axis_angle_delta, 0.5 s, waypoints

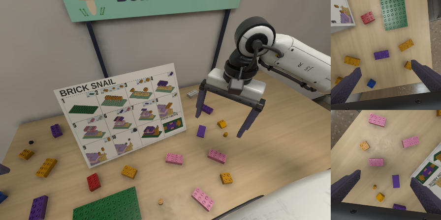R 359 -300 179, 0 0 -100, 84 54 0, 128. L 362 298 179, 0 0 -100, -100 8 0, 128. Base. Head -22 45. Camera 146 -31 534, 66 -26 -71, -37 -93 0

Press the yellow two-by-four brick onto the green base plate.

right position: 0.0 0.1 0.0; rotation: -0.98 0.20 0.06 0.1
left position: -0.1 0.1 0.0; rotation: -0.39 -0.91 0.11 0.2
base: 0.4 0.0 -1.4
